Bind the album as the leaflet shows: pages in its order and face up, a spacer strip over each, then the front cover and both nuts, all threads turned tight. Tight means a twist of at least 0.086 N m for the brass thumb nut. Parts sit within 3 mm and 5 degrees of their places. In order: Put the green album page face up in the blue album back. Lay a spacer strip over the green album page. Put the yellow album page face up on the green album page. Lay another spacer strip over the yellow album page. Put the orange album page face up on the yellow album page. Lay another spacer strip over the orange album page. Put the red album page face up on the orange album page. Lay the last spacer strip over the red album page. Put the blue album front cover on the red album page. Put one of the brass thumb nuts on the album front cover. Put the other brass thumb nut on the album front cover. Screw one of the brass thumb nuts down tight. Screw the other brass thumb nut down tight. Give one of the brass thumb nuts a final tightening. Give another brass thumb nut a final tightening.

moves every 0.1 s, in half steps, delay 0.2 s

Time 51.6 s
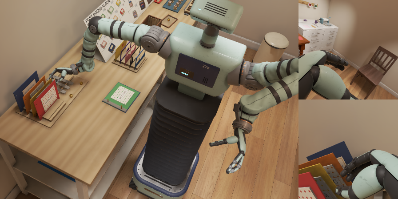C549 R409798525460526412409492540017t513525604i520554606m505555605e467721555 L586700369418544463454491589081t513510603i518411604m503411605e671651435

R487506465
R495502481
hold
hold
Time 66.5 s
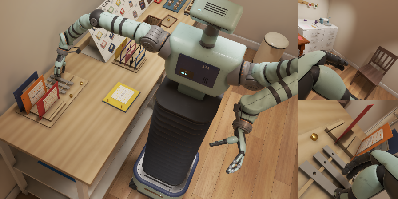C549 R413808552499600496461496408027t513519604i520559605m506559605e468714559 L586700369418544463454491589081t513510603i518411604m503411605e671651435

hold
R504496501
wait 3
R501516498500496500500
R501534498499494502500
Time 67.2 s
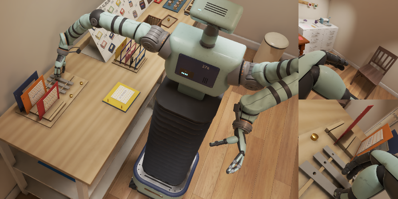C549 R413808552499600496461496408027t513519604i520559605m506559605e468713560 L586700369418544463454491589081t513510603i518411604m503411605e671651435

R501536498
R501530498
R501522498502500501500
R501516498
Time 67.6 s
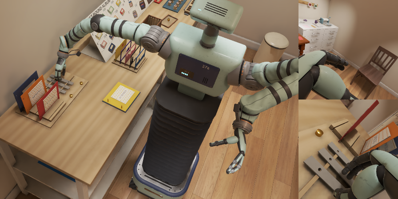C549 R413815552499600495463495407027t513519604i520559605m506559605e469724559 L586700369418544463455491589081t513510603i518411604m503411605e671651435

R501508498
hold
Rm500501501
hold
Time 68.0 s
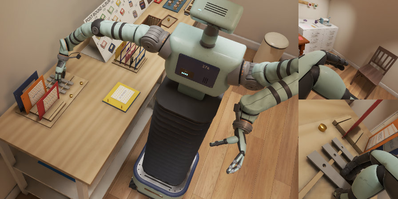C549 R413818551498600496463495407027t513519604i520559605m506558604e469726559 L586700369418544463454491589081t513510603i518411604m503411605e672651435

hold
hold
hold
R502492501
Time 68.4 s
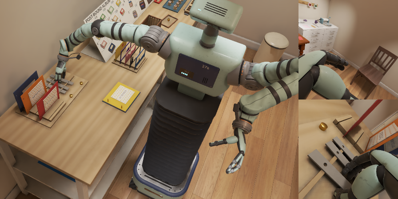C549 R413819551498600496463496407027t513519604i520559605m506559605e470727558 L585700369418544463454491589081t513510603i518411604m503411605e671651435

hold
R502496501
hold
hold
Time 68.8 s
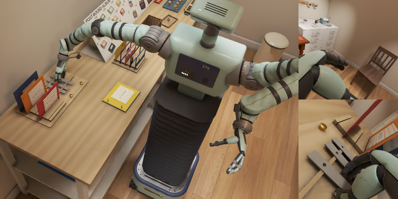C549 R413818552498600496463496407027t513519604i520559605m506559605e469727559 L586700369418544463454491589081t513510603i518411604m503411605e672651435

R503498500
R503500500t500503500i500498500m500497500
Rt500505500i500495500m500495500
Rm500495500
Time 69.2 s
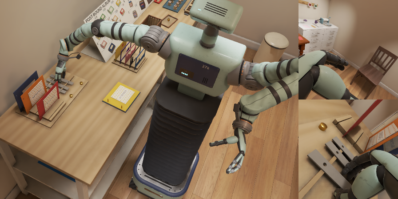C549 R413819552498600496463496407027t513519604i520559605m506559605e470727559 L586700369418544463454491589081t513510603i518411604m503411605e671651435

Rt500504500i500495500m500495500
Rt500504500i500495500m500495500
Rt500499500i500499500m500499500
Rt500504499i500499499m500498499
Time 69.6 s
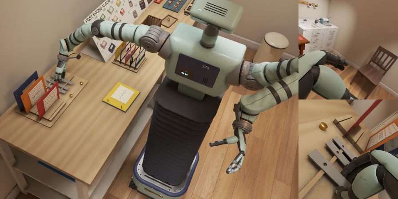C549 R413819552498600496463496407018t513523605i520554605m506554606e470727558 L586700369418544463454491589081t513510603i518411604m503411605e671651435

Rt501509497i499498499m500497498
Rt501511497i499497499
R502488501i499495499m499496498
R502476501m499495498
